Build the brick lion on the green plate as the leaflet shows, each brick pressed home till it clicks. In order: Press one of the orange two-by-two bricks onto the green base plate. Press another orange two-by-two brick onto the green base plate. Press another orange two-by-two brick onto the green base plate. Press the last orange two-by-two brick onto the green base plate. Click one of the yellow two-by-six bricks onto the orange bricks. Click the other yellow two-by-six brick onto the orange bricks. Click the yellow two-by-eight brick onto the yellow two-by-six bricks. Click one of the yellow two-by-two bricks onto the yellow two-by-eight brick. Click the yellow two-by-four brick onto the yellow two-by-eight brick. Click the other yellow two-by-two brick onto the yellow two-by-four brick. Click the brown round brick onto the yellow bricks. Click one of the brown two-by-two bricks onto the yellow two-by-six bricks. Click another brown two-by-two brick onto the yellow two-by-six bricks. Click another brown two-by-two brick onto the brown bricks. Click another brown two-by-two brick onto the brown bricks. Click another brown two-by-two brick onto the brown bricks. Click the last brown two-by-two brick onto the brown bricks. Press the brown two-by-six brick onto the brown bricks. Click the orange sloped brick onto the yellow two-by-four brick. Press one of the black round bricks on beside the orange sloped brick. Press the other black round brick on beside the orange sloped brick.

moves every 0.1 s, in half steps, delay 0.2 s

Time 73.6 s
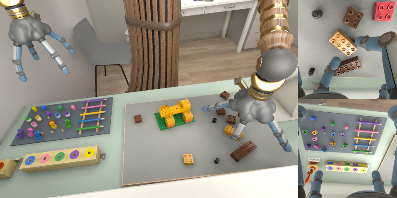C544 R390579394500600500583500444195t500390679i609500679m500609679r391500679e351516491 L573632338499600500565500576050t500535679i643500660m500465679r354500658e592514429

L500504502t500495500m500506500
L500500502t500495500m500506500
Lt500495500m500506500
Lt500495500m500506500
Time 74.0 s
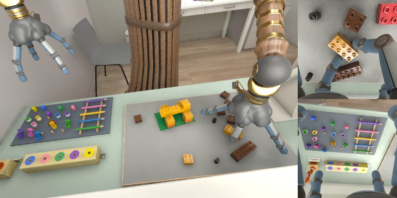C544 R389579394500600500583500444195t500390679i609500679m500609679r391500679e351516491 L572636338499600500564500577035t500527679i643500660m500473679r354500658e590515429

L500492502t500495500m500506499
L500474502t500491495i501500499m500515492r501500501
L498454504500498498500t500481489i498500502m500528482r505500504
L490438506500494500500t500474482i494500505m500538472r509500507
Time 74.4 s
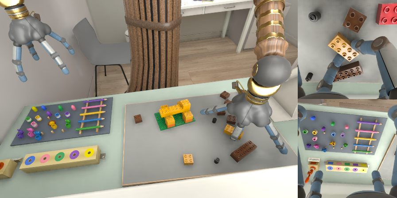C544 R389579394500600500583500444195t500390679i609500679m500609679r391500679e351516491 L572636338499600500564500577028t500524680i643500660m500476680r354500658e590515429

L476434509500486500500i492500506m500536474r508500507
L453448518500476500500t500474483i491500507m500537474r508500506e505502516
L425466527500468500500t500474484i493500505r508500506
L413478531500464500500i493500505r508500506
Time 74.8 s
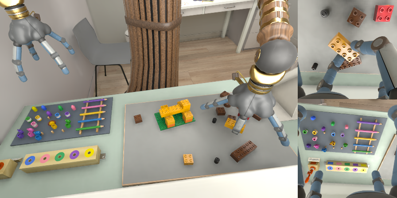C544 R390579394500600500583500444195t500390679i609500679m500609679r391500679e351516491 L569623340500600500558500582024t500522678i636500666m500478679r362500664e594513434

L409482533502462502500i496500503r508500505
L411482533502462502500i496500502r506500504
L411482533500464500500i499500500r502500501
L411482533500464500500r503500502
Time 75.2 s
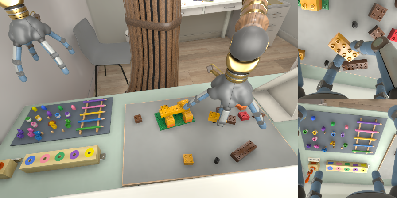C544 R389579394500600500583500444195t500390679i609500679m500609679r391500679e351516491 L550618346499600500533500594024t500522678i630500671m500478679r372500671e587521441

L411482533500464500500
L411482533500464500500e446536514
L411482533502464500500e446534512
L411482531502462500500r500500499e440534510
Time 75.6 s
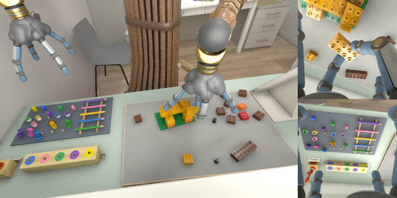C544 R390579394500600500583500444195t500390679i609500679m500609679r391500679e351516491 L533615352500600499509501600024t500522678i623500675m500478679r375500673e579527445

L413484531500464500500e438532512
L425496529500474500500r500500499e448526510
L441514524500484500500r505500502e460520503
L465530515r507500503
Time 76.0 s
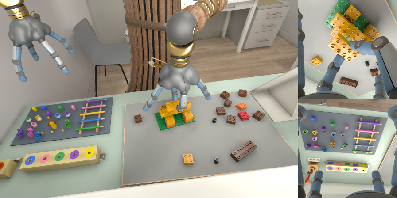C544 R389579394500600500583500444195t500390679i609500679m500609679r391500679e351516490 L512611359500600499479500598024t500522678i623500675m500478679r376500673e565536449

L488538506
L498526502r505500502
L500508502
hold
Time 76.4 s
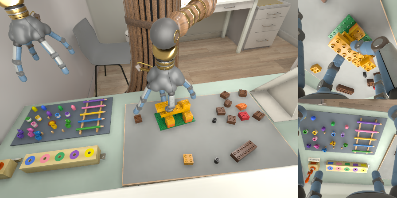C544 R389579394500600500583500444195t500390679i609500679m500609679r391500679e351516490 L506617362500600500474500597024t500522678i623500675m500478679r382500676e562537450

hold
L500500502500502504500
L498504502
L498506502500502504500
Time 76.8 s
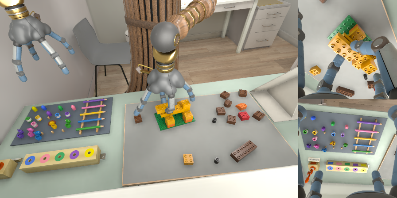C544 R389579394500600500583500444195t500390679i609500679m500609679r391500679e351516491 L506618361499600500475500597024t500522678i623500675m500478679r385500677e562537450

L498504502
L504502500
L506500500
L502500502
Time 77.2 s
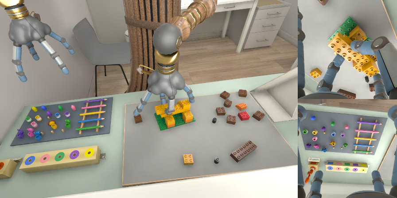C544 R389579394500600500583500444195t500390679i609500679m500609679r391500679e351516490 L505619361497600500476499597024t500522678i623500675m500478678r385500677e562537450

L496498506
L498500504
L500504502
L502508500
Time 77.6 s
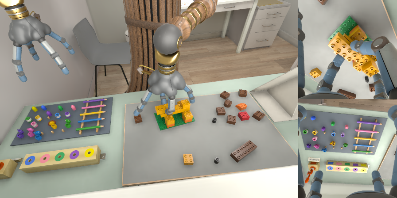C544 R389579394500600500583500444195t500390679i609500679m500609679r391500679e351516490 L505620362497600500476499597024t500522678i623500675m500478679r385500677e562537450

L502512500
L502512502
hold
hold
